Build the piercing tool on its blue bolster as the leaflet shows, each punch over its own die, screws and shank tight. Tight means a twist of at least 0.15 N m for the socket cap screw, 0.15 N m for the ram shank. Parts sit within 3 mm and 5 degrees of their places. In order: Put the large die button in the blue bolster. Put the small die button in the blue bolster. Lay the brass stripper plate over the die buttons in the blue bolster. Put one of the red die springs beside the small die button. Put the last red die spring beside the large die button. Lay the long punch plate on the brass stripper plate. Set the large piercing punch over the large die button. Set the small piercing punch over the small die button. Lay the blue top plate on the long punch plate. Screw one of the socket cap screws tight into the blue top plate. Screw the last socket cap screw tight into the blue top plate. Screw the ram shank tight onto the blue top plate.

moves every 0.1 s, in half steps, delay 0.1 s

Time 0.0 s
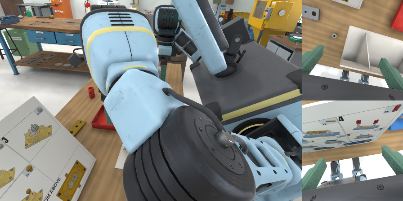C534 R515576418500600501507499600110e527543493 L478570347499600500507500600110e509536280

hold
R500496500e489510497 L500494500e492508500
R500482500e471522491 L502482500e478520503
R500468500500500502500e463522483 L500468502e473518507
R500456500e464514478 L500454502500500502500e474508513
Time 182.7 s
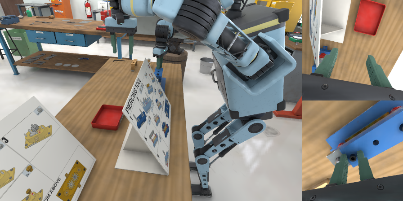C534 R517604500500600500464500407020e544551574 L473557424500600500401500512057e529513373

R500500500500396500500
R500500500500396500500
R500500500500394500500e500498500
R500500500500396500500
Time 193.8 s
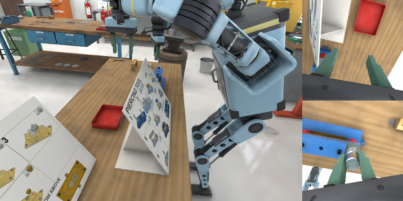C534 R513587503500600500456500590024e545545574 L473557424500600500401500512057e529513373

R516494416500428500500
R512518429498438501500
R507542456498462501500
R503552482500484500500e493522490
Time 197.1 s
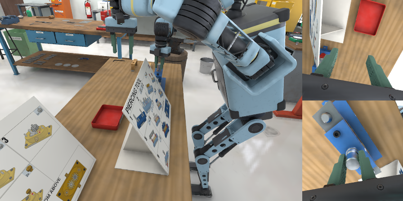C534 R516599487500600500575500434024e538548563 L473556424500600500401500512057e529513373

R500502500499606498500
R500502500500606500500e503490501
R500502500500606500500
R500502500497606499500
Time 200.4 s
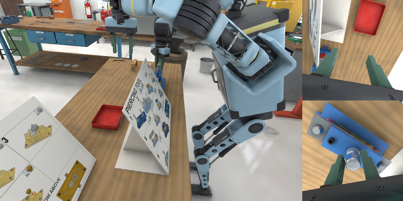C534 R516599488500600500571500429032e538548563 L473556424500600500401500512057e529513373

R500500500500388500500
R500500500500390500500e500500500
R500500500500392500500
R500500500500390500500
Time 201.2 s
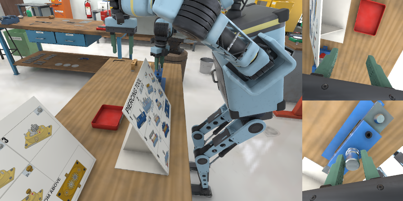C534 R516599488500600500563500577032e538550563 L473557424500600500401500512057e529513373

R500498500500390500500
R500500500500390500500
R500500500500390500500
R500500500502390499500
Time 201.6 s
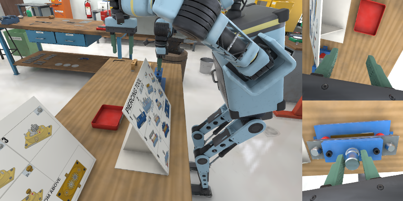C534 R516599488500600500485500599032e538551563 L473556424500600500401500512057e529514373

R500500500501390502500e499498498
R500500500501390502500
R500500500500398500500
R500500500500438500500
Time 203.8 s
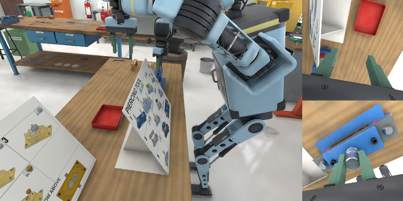C534 R516599487500600501550500587024e538550563 L473556424500600500401500512057e529513373

R498500501498612499500
R499500503498610501500e501492504
R501500502500610500500
R499500502500610500500
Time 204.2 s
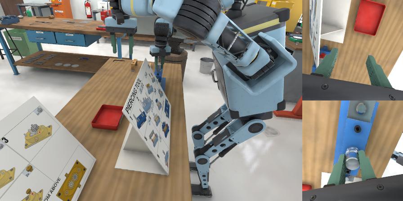C534 R516599487500600500599500510024e538549563 L473557424500600500401500512057e529513373

R501500502500610500500
R501500502500612500500
R501500502500610500500e501494502
R501500502500610500500
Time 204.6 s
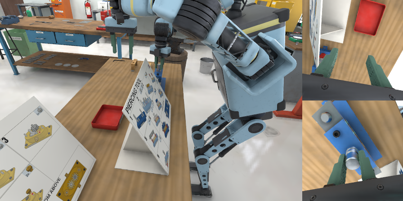C534 R516599487500600500574500433024e538548563 L473557424500600500401500512057e529513373

R501500502498610501500
R501500502498610501500e503490501
R501500502499610498500
R501500502499610498500
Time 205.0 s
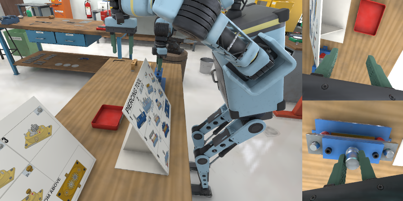C534 R516599488500600500500500400024e538547563 L473556424500600500401500512057e529513373

R502500499499608498500
R500500500499612498500
R500500500498610501500e503488501
R500500500500610500500
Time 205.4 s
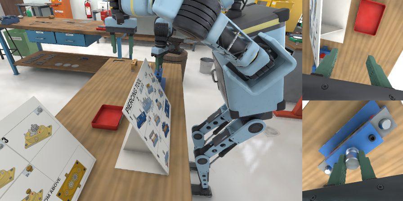C534 R516599488500600500434500425024e538546563 L473557425500600500401500512057e529513373

R500500500500610500500
R500500500498604501500
R500500500498564501500
R500500500500522500500
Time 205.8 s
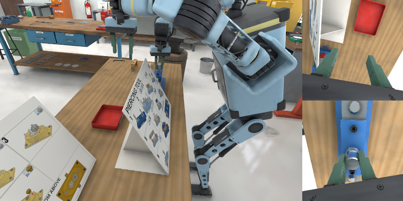C534 R516599488500600500400500492024e538544563 L473557424500600500401500512057e529513373

hold
hold
R500500500500500500510
R500500500500500500508
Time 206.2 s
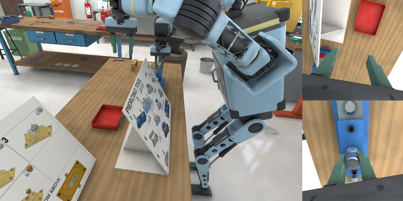C534 R516599488500600500400500496025e538544563 L473556424500600500401500512057e529513373

hold
hold
R500500500500492500500
R500500500500452500500
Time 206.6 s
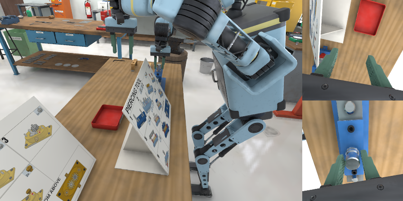C534 R516599488500600500400500494032e538544563 L473556424500600500401500512057e529513373

R500500500500412500500
R500500500500394500500
R500500500500390500500e501498502
R500500500500390500500
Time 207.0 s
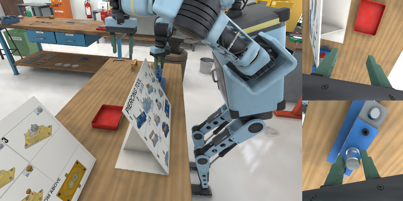C534 R516599488500600500423500436032e538546563 L473557424500600500401500512057e529513373

R500500500501390502500
R500500500499388503500
R500500500500388500500
R500500500500390500500
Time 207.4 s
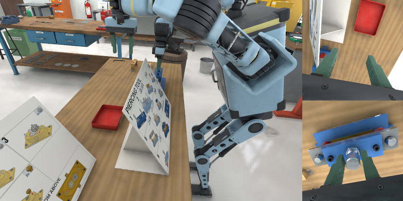C534 R516599488500600500496500400032e538547563 L473556424500600500401500512057e529513373

R500500500500390500500
R500500500500390500500
R500500500500390500500
R500500500501390502500e500496500
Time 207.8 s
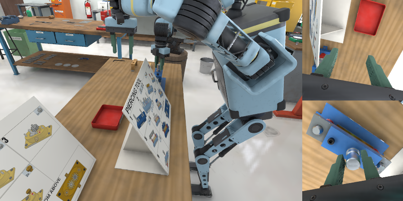C534 R516599488500600500571500430032e538548563 L473556424500600500401500512057e529513373

R500500500501390502500
R500500500500390500500
R500500500500390500500
R500500500500390500500
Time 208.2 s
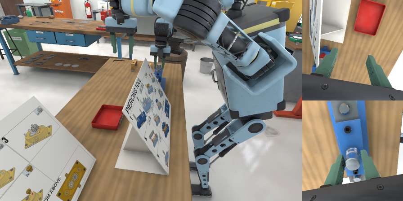C534 R516599488500600500600500505032e538549563 L473556424500600500401500512057e529513373

R500500500500392500500
R500500500500392500500
R500500500501390502500
R500500500501390502500e500498500
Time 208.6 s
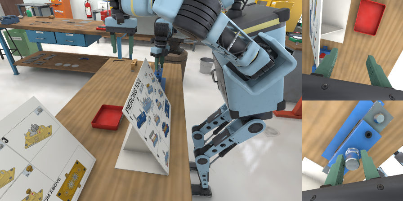C534 R516599488500600500564500577032e538550563 L473556424500600500401500512057e529513373

R500500500500390500500
R500500500500390500500
R498500501500390500500
R500500500502390499500
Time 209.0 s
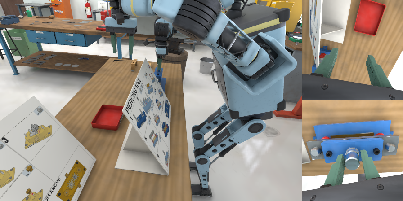C534 R516599488500600499486501599032e538551563 L473557424500600500401500512057e529513373

R500500500503388501500
R500500500501390502500e500498500
R500500500500398500500
R500500500500438500500
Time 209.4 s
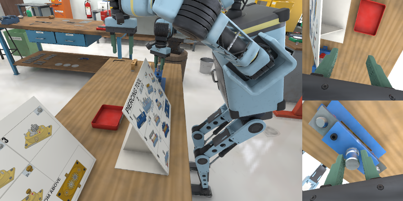C534 R516599488500600500417500556032e538551563 L473557424500600500401500512057e529513373

R500500500500478500500
R500500500
R500500500500502500468
R500500500500502500500
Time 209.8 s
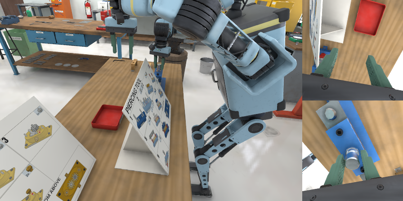C534 R516599488500600500408500540032e538552563 L473556424500600500401500512057e529513373

hold
hold
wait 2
R500500500500546500500
R500500500500592500500
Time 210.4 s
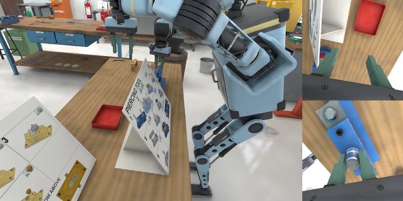C534 R516599488500600500408500540024e538552563 L473556424500600500401500512057e529513373

R500502500499610498500e500494500
R500500500499610498500
R500500500499608498500
R500500500500608500500
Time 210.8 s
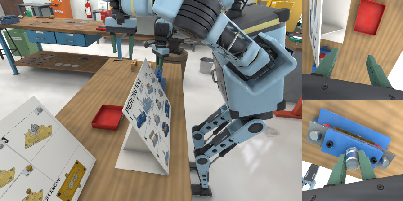C534 R516599488500600500461500592024e538551563 L473557424500600500401500512057e529513373

R500500500500610500500
R498500501497610499500
R498500501498610501500e501492504
R498500501498612501500
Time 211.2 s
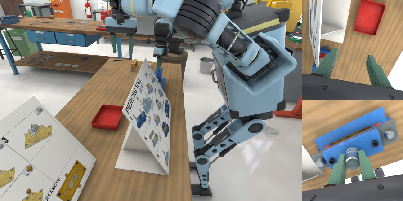C534 R516599487500600500541500591024e538551563 L473556424500600500401500512057e529513373

R498500501498612501500
R499500502500610500500
R501500502498610501500
R501500502498612501500e503492503
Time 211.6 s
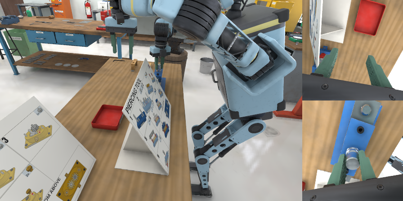C534 R516599487500600500595500531024e537550563 L473556424500600500401500512057e529514373

R501500502500610500500
R501500502500610500500
R501500502500610500500
R501500502500610500500
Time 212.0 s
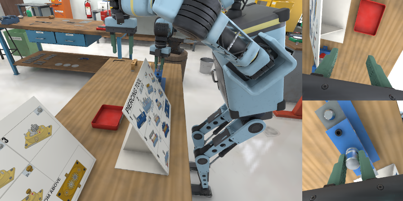C534 R516599487500600500587500450024e538549563 L473557424500600500401500512057e529513373

R501500502500608500500e501490502
R501500502499610498500
R501500502498612501500
R500500500498610501500
